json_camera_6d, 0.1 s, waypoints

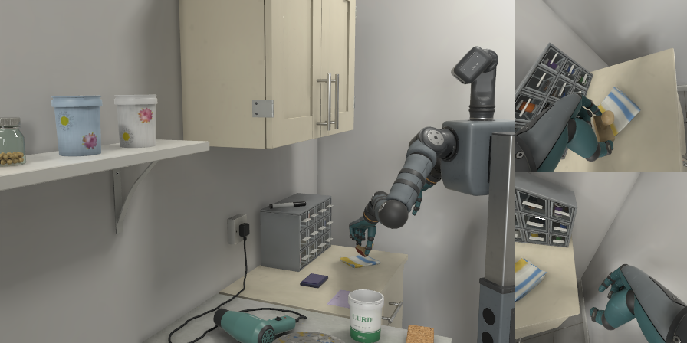R 574 147 1979, -14 99 7, -47 -13 88, 20, tips 15 23 124, 15 71 126, 6 43 75, -10 40 66, -21 39 60. L 373 275 1849, -10 99 12, 26 14 -95, 31, tips 14 -16 124, 14 -79 125, 6 -45 63, -10 -43 56, -22 -42 51. Camera 621, -1 -99 -15
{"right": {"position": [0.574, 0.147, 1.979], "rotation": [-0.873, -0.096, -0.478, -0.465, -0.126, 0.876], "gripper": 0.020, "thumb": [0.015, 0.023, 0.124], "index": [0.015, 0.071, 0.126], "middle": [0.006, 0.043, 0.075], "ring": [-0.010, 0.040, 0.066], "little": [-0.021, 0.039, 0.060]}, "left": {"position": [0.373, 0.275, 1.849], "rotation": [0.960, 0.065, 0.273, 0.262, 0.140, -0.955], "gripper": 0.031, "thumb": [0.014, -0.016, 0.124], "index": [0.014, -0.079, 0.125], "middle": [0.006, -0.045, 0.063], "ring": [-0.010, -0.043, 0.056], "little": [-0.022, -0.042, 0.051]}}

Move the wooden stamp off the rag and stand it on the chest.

{"right": {"position": [0.575, 0.147, 1.979], "rotation": [-0.873, -0.096, -0.478, -0.465, -0.127, 0.876], "gripper": 0.020, "thumb": [0.015, 0.023, 0.124], "index": [0.015, 0.071, 0.125], "middle": [0.006, 0.044, 0.075], "ring": [-0.010, 0.040, 0.066], "little": [-0.022, 0.040, 0.058]}, "left": {"position": [0.362, 0.280, 1.826], "rotation": [0.948, -0.226, 0.226, 0.261, 0.142, -0.955], "gripper": 0.016, "thumb": [0.015, -0.039, 0.119], "index": [0.017, -0.054, 0.120], "middle": [0.006, -0.045, 0.063], "ring": [-0.010, -0.043, 0.056], "little": [-0.022, -0.042, 0.051]}}
